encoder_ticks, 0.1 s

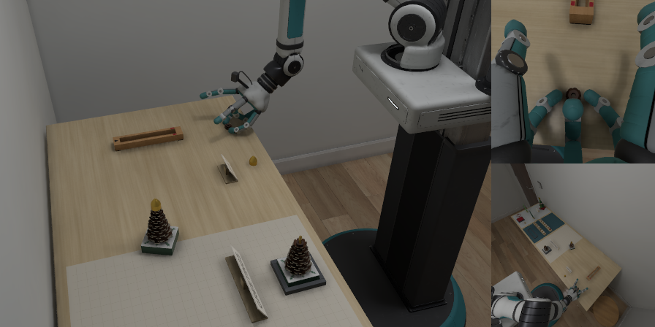R joints 42 47 132 -51 -48 145, 492 -201 19, 74 9 -66, -46 -65 -60, 77, tips 0 -94 146, 103 -34 136, 14 19 147, 12 -17 94, -23 -8 147. Torso joints 760. Base. Camera 785 1111 891, -20 -77 -60, -97 25 0
2531,2581,3548,1473,1507,3699,77,0,-94,146,103,-34,136,14,19,147,12,-17,94,-23,-8,147,760,0,0,2048

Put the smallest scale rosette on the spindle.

2531,2581,3548,1473,1507,3699,73,0,-94,146,103,-33,137,10,14,147,12,-17,93,-17,-6,147,760,0,0,2048
